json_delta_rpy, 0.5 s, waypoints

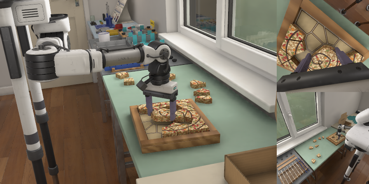R 576 -285 57, 0 0 -100, -70 71 0, 79. Base. Camera 320 -1262 542, 17 92 -37, 98 -21 -7

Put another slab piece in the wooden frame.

{"arm": {"position": {"x": 0.1, "y": 0.1, "z": -10.8}, "grip": 0.77}}
